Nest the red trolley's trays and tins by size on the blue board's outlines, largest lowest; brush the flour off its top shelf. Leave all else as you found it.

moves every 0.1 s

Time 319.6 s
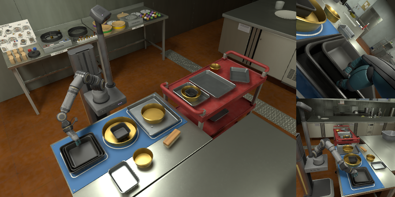C541 R371783469506600492562490422000t513528606i518538598m504538595e376707557

R501509499508500507500
Rt500526490i498487491
hold
hold
R500503500
hold
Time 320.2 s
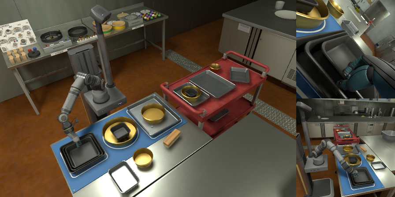C541 R371785469500600499562499422000t513529606i518539599m504539595e378708555

hold
R500502500503500502500t500514496i499493496m501495496
Rt500501500i500499500m500499500
Rt500499500i500501500m500501500
R500499501t500499499i500502500m500502500
R500490501t500499499i500502500m500502500
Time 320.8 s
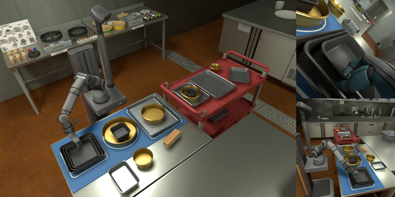C541 R371786469498600501562502422002t514526606i518541599m504540595e378709554

R500480500t500498500i500503501m500504502
R500468500500500500500t499491499i501513504m499512506
R500459500i500516505m500513508
R499447502500501500500t499494498m500511507
R498437503499502499500t500499499i499506503m500506505
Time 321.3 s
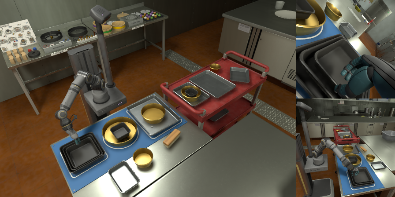C541 R371775469498600501562502422024t513518605i518556604m503553602e379706557

R497428504499503499500t500502500m500504503
R497426505499503499500t500503500
R497434505500503499500
R498446504500503499500m500501500
R498464502
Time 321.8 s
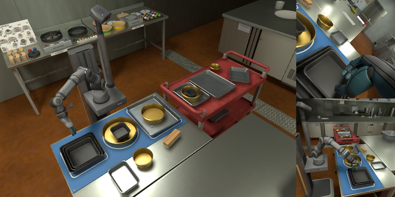C541 R370750470500600500559500420024t513520604i517558606m503557605e379702563

hold
hold
R500497500
hold
hold
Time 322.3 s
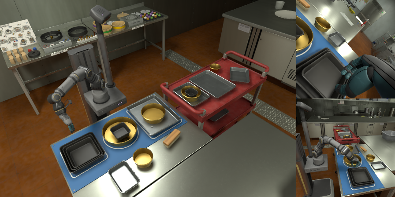C541 R369745471500600500558500419024t513521604i517558606m503558605e379702563

hold
B500501500
B500504500
B500509500
B499513500
B499517500
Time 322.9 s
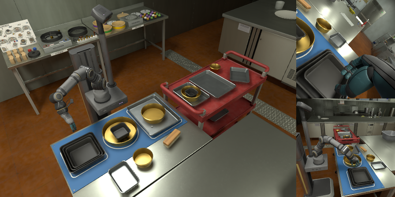C541 R372745473500600500559500419024t513521604i517558606m503558605e382702565

B499520500
B499524500
B498528500
B498532500
B498535500
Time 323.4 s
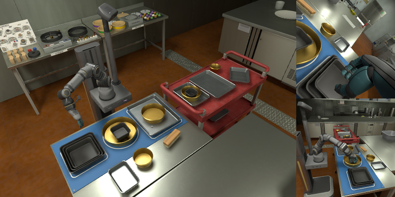C541 R382745481500600500559500419024t513521604i517558606m503558605e391702573

B498538500
B498542500
B498546500
B497549500
B497551500
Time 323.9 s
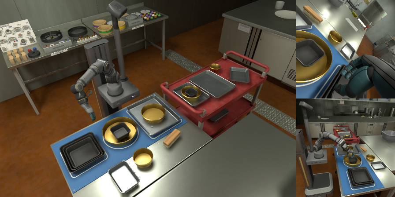C541 R400745495500600500559500419024t513521604i517558606m503558605e408702586

B497554500
B497558500
B497561500
B497563500
B496565500
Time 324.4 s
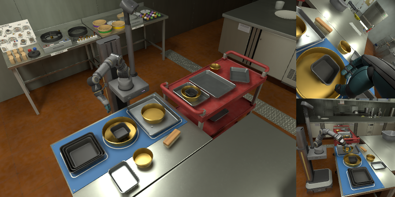C541 R420745512500600500559500419024t513521604i517558606m503558605e430702604

B496568500
B496570500
B496572500
B496574499
B496576499
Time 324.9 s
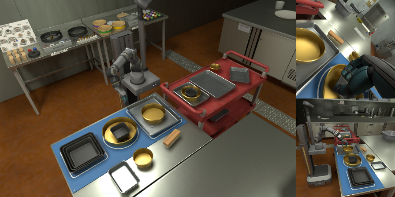C541 R450745536500600500558500419024t513521604i517558606m503558605e457702626

B496578500
R501500500 B496579500
B496580500
B496581500
B495583500
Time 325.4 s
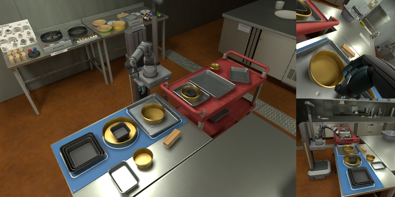C541 R481745560500600500558500419024t513521604i517558606m503558605e488702650

B495583500
B495584500
B496584500
B496585500
B496584500
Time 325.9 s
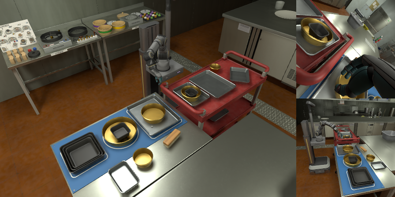C541 R513745587500600500558500419024t513521604i517558606m503558605e520702676

B495584500
B495584500
B495584500
B496583500
B496581500
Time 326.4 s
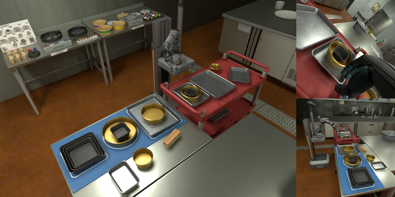C541 R546745613500600500558500419024t513521604i517558606m503558605e553702702

B496580500
B495580500
B495579500
B496577500
B496575500
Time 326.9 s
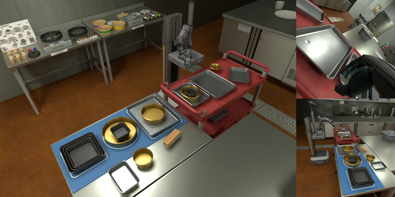C541 R576745637500600500558500419024t513521604i517558606m503558605e583702727

B496573499
B496571499
B497569500
B497567500
B496565500
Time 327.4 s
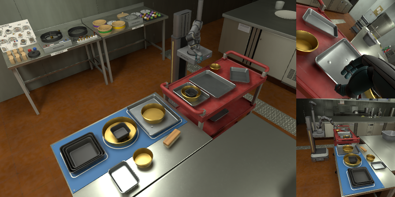C541 R601745657500600500558500419024t513521604i517558606m503558605e611702749

B496562500
B497559500
B497556500
B497553500
B497550500
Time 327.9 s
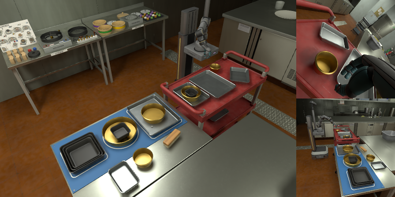C541 R625745677500600500558500419024t513521604i517558606m503558605e633702767

B498547500
B498544500
B498540500
B498537500
B498533500
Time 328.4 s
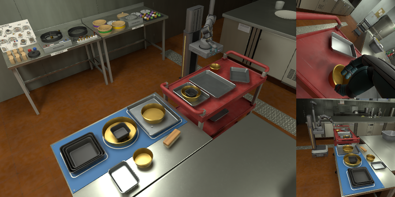C541 R641745689500600500558500419024t513521604i517558606m503558605e650702780

B498530500
B498526500
B499523500
B499519500
B499515500
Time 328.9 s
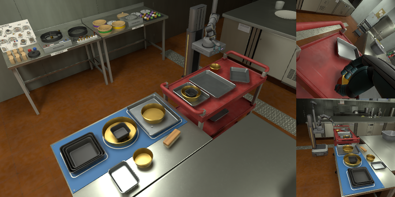C541 R650745697500600500558500419024t513521604i517558606m503558605e660702788

B499510500
B500507500
hold
hold
hold
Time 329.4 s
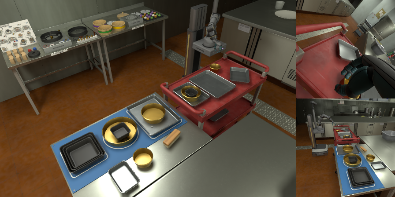C541 R652745698500600500558500419024t513521604i517558606m503558605e662702790

hold
hold
R494502509
R487505519
R476511534
R470518544
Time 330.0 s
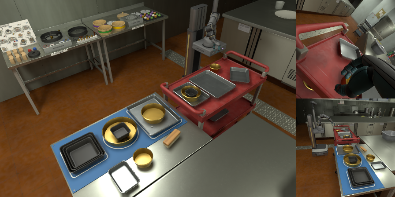C541 R649746702500600500558500419024t513521604i517558606m503558605e662700794

R469531546499500499500
R473545542
R481559530498500498500
R489568518497500498500
R496573509497500497500
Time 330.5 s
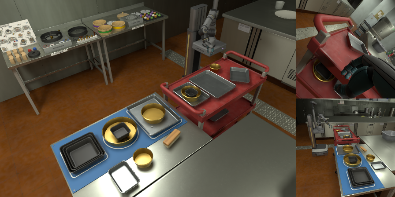C541 R640762716502600498558497419024t513521604i517558606m503558605e660696802

R499576504496500497500
R501577502497500497500
R501577502496500498500
R501577501496500498500
R503576500496500498500
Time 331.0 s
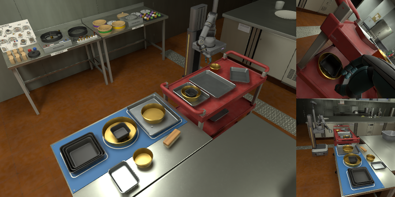C541 R640788717505600493558491419024t513521604i517558606m503558605e656701793

R505575495496500497500
R510572489496500497500
R516567481496500497500
R522561474495501497500
R527554467495501497500
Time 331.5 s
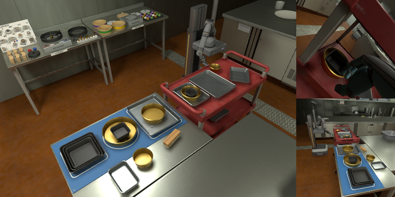C541 R643815714509599488558485420024t513521604i517558606m503558605e648715780

R531547461495501497500
R534541457496500497500
R536537454496500497500
R536533454496500497500
R536529454496500497500
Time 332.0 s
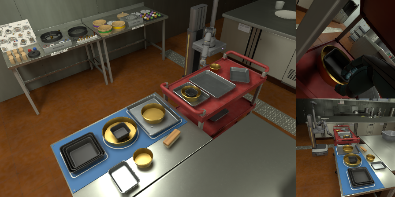C541 R654832699513598483557479421024t513521604i517557606m503558605e648732769

R533523458
R529516464
R520509475
hold
R505501494
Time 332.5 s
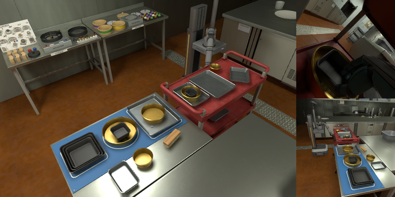C541 R665840684515597481557476421024t513521604i517557606m503558605e652744764

hold
hold
hold
R503507496501500501500
R505514492502501502500
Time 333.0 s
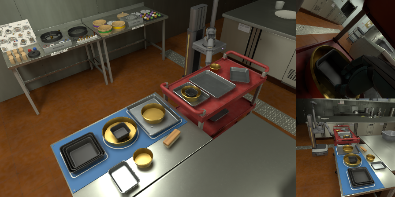C541 R665840684515597480557475421024t513521604i517557606m503558605e653744764

R506522492503501503500
R505524493503501503500
R504524495503500503500
R504523496503500503500
R504522495504500503500
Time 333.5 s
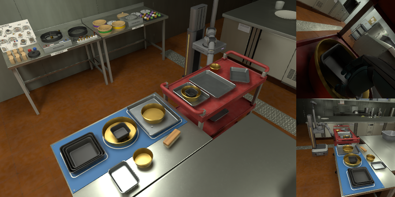C541 R667849681511598485557481420024t513521604i517557606m503558605e656753763

R504520495503500503500
R503514496
hold
R501503499501500501500
hold
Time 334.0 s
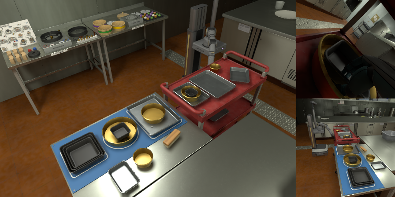C541 R668854680509599487557485420024t513521604i517557606m503558605e658759762

hold
hold
hold
Rt500506500i500495500m500494500
Rt501516500i500483495m501484493
Rt501515499i500483494
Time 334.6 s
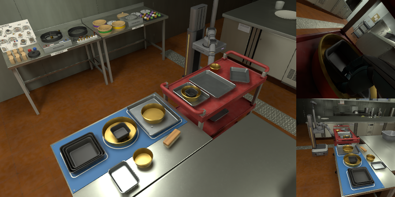C541 R668854680508599488557485420014t513525604i518552605m504552604e658759762

Ri499484493m501485491
Rt501510498i499488493m500488491
Rt501513496i499486491m500487489
Rt502519493i499487491
Rt503525490m501490492
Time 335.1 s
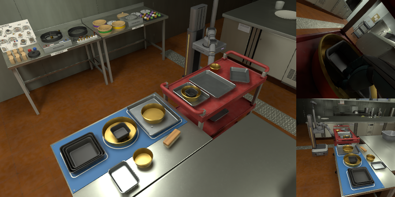C541 R668854680508599488558485420000t513529605i517539599m504540596e658759762

Rt503528488i499489493m501491493
Rt502529488
Rt502529487
hold
hold
R499495500497500498500
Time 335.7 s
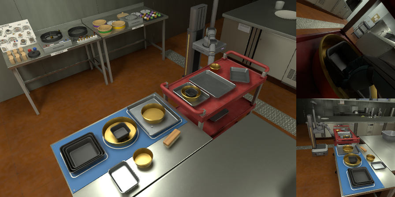C541 R668854680508599488558485420000t513530605i518540599m504540596e658759762

R499490501495500496500
R499482502490500492500
R499475502487500489500
R499470502483500487500e475481506
R499467502482500487500
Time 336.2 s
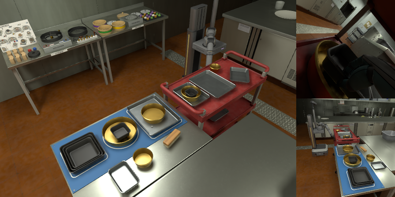C541 R668848680517596476556471422000t513530605i518540600m504540596e652754763

R498471502484500488500
R498476501487500490500
hold
R500492500
hold
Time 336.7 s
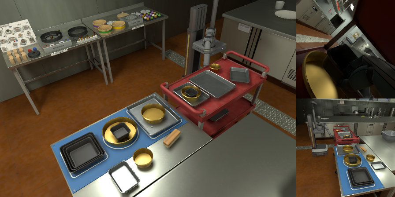C541 R668840680527588461551453428000t513530605i518540600m504540596e646751765

hold
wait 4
R501500501
hold
hold
R500499500
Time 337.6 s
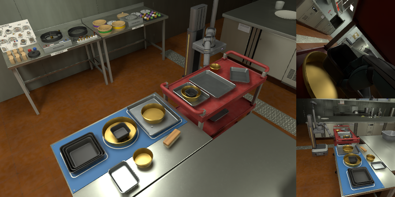C541 R668840680528588461551452429000t513530605i518540600m504540596e646751765

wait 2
R492498510500500501500
R484496521502500502500
R471494537504500503500
R462492549506500505500
R456491558508500505500
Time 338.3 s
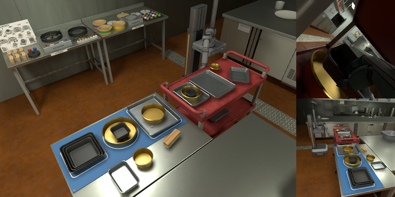C541 R663839687526589463552455428000t513530605i518540600m504540596e643744767

R453491562508500506500
R452490564509500506500
R451490564509500506500
R451490565509500506500
R451490565509500506500
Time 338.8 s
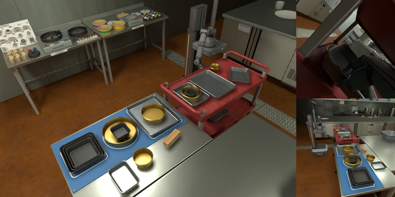C541 R645835713518595474555468423000t513530605i518540600m504540596e637730775

R451489564509500507500
R453484562509499506500
R461469551507499505500
R471451538506499504500
R484434523
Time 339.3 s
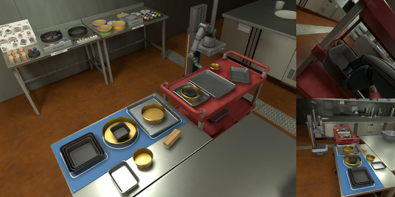C541 R630830733512598483557479421000t513530605i518540600m504539596e636719784

R492424512502500501500
R498419505
R499417502
R500416501
R500416500
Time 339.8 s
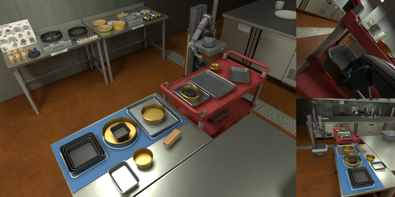C541 R627802738510598485557482420000t513530605i518540600m504539596e647701797

R500417500
R501417500
R500417500
R501417500
R500418500
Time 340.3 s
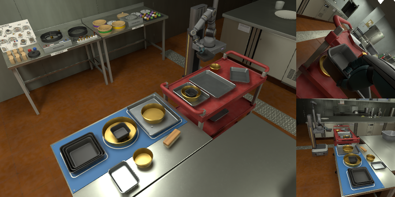C541 R627768738510598485557482420000t513530605i518540600m504539596e657694811

R500420500
R500429501
R501442500
R501461500
hold
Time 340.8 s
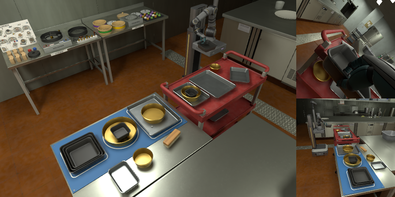C541 R627743738510598486557482420000t513530605i518540600m504539596e660692818

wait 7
R500500499
hold
hold
hold
hold
B500497500
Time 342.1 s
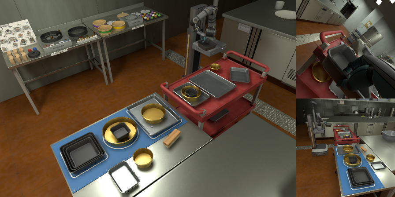C541 R626741738510598486557482420000t513530605i518540600m504539596e660692818

B501491500
B501484500
R500500498 B501477500
B501470500
B502463500
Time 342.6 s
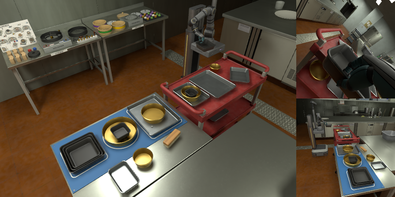C541 R620741733510598485557482420000t513530605i518540600m504539596e654692813

B503457500
B503452500
B503446500
B504441500
B504436500
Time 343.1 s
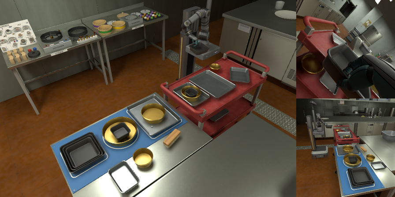C541 R601741718510598485557482420000t513530605i518540600m504539596e635692797

B504432500
B504429500
B505426500
R500500499 B505423500
B505421500
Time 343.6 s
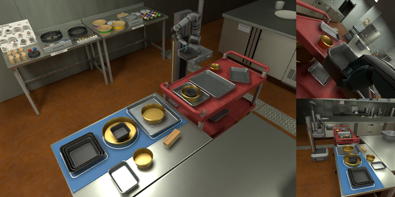C541 R577741698510598485557482420000t513530605i518540600m504539596e607692775

B504420500
B504420501
B505419501
B505420500
B505421500
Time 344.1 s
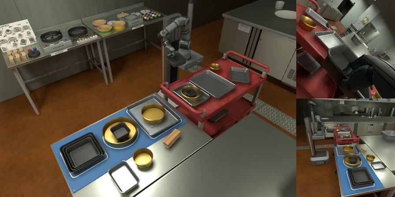C541 R542741670510598486558482420000t513530605i518540600m504539596e576692749

B504423500
B504425500
B504429500
B504432500
B504436500
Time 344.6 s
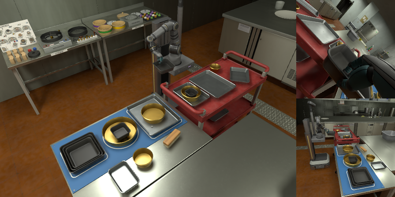C541 R514741647510598486558482420000t513530605i518540600m504539596e548692727

B504441500
B503446500
B503452500
B502457500
B502464500
